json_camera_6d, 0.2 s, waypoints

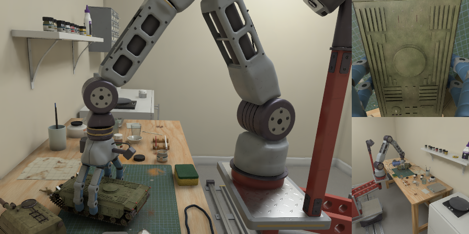R -187 192 680, -5 97 24, -29 22 -93, 105, tips 18 -61 147, 18 60 147, -18 60 147, -18 -61 147. Base. Camera 420, 5 -97 -25
{"arm": {"position": [-0.187, 0.192, 0.680], "rotation": [0.956, 0.120, -0.269, -0.289, 0.220, -0.932], "gripper": 0.105, "thumb": [0.018, -0.061, 0.147], "index": [0.018, 0.060, 0.147], "middle": [-0.018, 0.060, 0.147], "ring": [-0.018, -0.061, 0.147]}, "base": [0.000, 0.000, 0.000]}

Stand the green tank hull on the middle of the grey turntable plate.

{"arm": {"position": [-0.184, 0.144, 0.667], "rotation": [0.958, 0.121, -0.260, -0.282, 0.228, -0.932], "gripper": 0.090, "thumb": [0.018, -0.043, 0.149], "index": [0.018, 0.031, 0.148], "middle": [-0.018, 0.031, 0.148], "ring": [-0.018, -0.032, 0.148]}, "base": [0.000, 0.000, 0.000]}
